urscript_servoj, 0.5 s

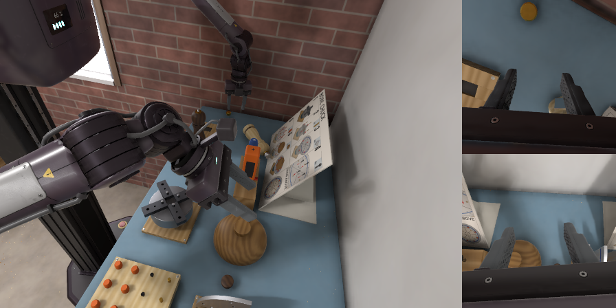R joints -2 40 -5 126 -44 -60 76, 524 -239 318, 74 0 -67, 0 -100 0, 60. L joints 80 52 -124 65 -48 10 -151, 489 444 94, 0 0 -100, 99 17 0, 54. Torso joints 947. Base. Camera 481 -518 680, 1 74 -67, 100 6 8
servoj([-0.0370, 0.6925, -0.0786, 2.2028, -0.7743, -1.0501, 1.3181]) # right
rq_move(115) # right
servoj([1.3905, 0.9054, -2.1683, 1.1420, -0.8414, 0.1741, -2.6355]) # left
rq_move(130) # left
set_torso([0.947])
set_base([0.000, 0.000, 0.0000])

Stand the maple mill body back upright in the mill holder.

servoj([-0.0397, 0.6934, -0.0772, 2.2059, -0.7741, -1.0500, 1.3189]) # right
servoj([1.3034, 0.8562, -1.9803, 1.0702, -0.9400, 0.1126, -2.0614]) # left
set_base([0.000, 0.000, -0.0004])
